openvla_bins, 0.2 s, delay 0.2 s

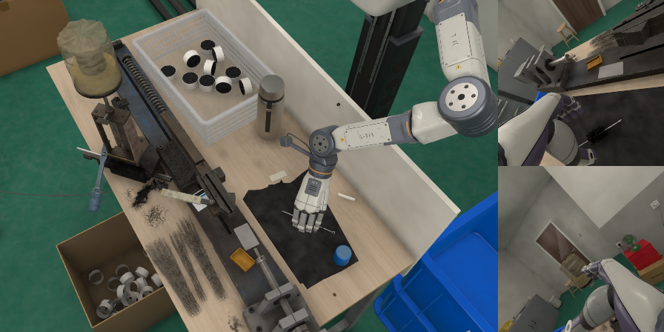R -211 -446 1112, 25 86 -45, -96 17 -22, 96, tips 15 -12 123, 21 106 124, 4 106 125, -13 107 122, -28 104 102. L 148 120 1226, 8 51 85, 40 -80 45, 68, tips 15 -6 125, 21 -89 125, 4 -88 126, -13 -87 122, -28 -91 108. Camera 1163, 1 -55 -84

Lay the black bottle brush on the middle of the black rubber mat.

128 128 128 128 128 128 255 128 128 128 128 128 128 128 128 128 128 128 128 128 128 128 122 116 107 110 120 140 193 128 128 128 128 128 128 128 128 128 128 128 128 128 128 128
